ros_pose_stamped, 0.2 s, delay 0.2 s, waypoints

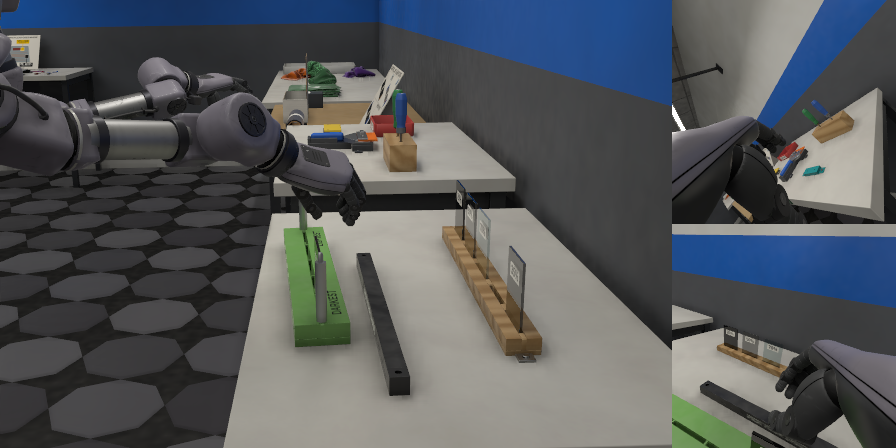R 415 -385 182, 34 37 -87, 90 -38 19, 23, tips 15 28 124, 22 66 125, 5 66 125, -12 66 122, -32 67 110. L 599 334 226, 55 25 -80, -80 -11 -59, 96, tips 15 12 123, 26 -105 124, 5 -106 125, -16 -106 122, -40 -102 103. Base. Camera -152 -1309 472, 51 81 -28, 85 -53 -2
right_pose: {position: {x: 0.4149, y: -0.3850, z: 0.1821}, orientation: {x: -0.792, y: -0.552, z: -0.254, w: 0.055}}
right_gripper: {position: 0.0232}
right_thumb: {thumb_x: 0.0147, thumb_y: 0.0275, thumb_z: 0.1239}
right_index: {index_x: 0.0221, index_y: 0.0658, index_z: 0.1253}
right_middle: {middle_x: 0.0050, middle_y: 0.0658, middle_z: 0.1249}
right_ring: {ring_x: -0.0125, ring_y: 0.0662, ring_z: 0.1218}
right_little: {little_x: -0.0322, little_y: 0.0666, little_z: 0.1097}
left_pose: {position: {x: 0.5989, y: 0.3337, z: 0.2261}, orientation: {x: -0.731, y: 0.603, z: -0.138, w: 0.287}}
left_gripper: {position: 0.0960}
left_thumb: {thumb_x: 0.0150, thumb_y: 0.0120, thumb_z: 0.1231}
left_index: {index_x: 0.0259, index_y: -0.1054, index_z: 0.1244}
left_middle: {middle_x: 0.0050, middle_y: -0.1062, middle_z: 0.1253}
left_ring: {ring_x: -0.0161, ring_y: -0.1063, ring_z: 0.1217}
left_little: {little_x: -0.0397, little_y: -0.1020, little_z: 0.1032}
base: {forward: 0.0000, left: 0.0000, turn_left: 0.000}

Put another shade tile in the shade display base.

right_pose: {position: {x: 0.5595, y: -0.3947, z: 0.1734}, orientation: {x: -0.820, y: -0.514, z: -0.248, w: 0.034}}
right_thumb: {thumb_x: 0.0147, thumb_y: 0.0273, thumb_z: 0.1239}
right_index: {index_x: 0.0222, index_y: 0.0664, index_z: 0.1254}
right_middle: {middle_x: 0.0050, middle_y: 0.0659, middle_z: 0.1249}
right_ring: {ring_x: -0.0128, ring_y: 0.0664, ring_z: 0.1219}
right_little: {little_x: -0.0320, little_y: 0.0663, little_z: 0.1095}
left_pose: {position: {x: 0.5995, y: 0.3341, z: 0.2267}, orientation: {x: -0.731, y: 0.603, z: -0.138, w: 0.287}}
base: {forward: 0.0002, left: -0.0001, turn_left: 0.000}
